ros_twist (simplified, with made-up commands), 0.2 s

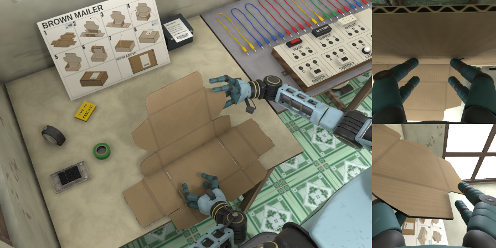R 601 -22 164, 31 94 13, -4 -12 99, 82, tips 18 -50 131, 19 48 131, -19 47 131, -19 -48 131. L 400 160 30, 85 -2 -52, 2 100 0, 52, tips 18 35 131, 19 -34 131, -19 -35 131, -19 35 131. Base. Camera 94 435 1098, 42 -30 -86, -53 -85 3

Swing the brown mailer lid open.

right_twist: {linear: {x: -0.155, y: 0.018, z: 0.047}, angular: {x: -0.21, y: 0.04, z: 0.52}}
right_gripper: {position: 0.079}
right_thumb: {thumb_x: 0.000, thumb_y: 0.000, thumb_z: 0.000}
right_index: {index_x: 0.000, index_y: 0.000, index_z: 0.000}
right_middle: {middle_x: 0.000, middle_y: 0.000, middle_z: 0.000}
right_ring: {ring_x: 0.000, ring_y: 0.000, ring_z: 0.000}
left_twist: {linear: {x: 0.000, y: 0.000, z: 0.000}, angular: {x: 0.00, y: 0.00, z: 0.00}}
left_gripper: {position: 0.067}
left_thumb: {thumb_x: 0.007, thumb_y: 0.004, thumb_z: -0.002}
left_index: {index_x: 0.000, index_y: 0.000, index_z: 0.000}
left_middle: {middle_x: 0.000, middle_y: 0.000, middle_z: 0.000}
left_ring: {ring_x: 0.000, ring_y: 0.000, ring_z: 0.000}
cmd_vel: {linear: {x: 0.000, y: 0.000}, angular: {z: 0.00}}
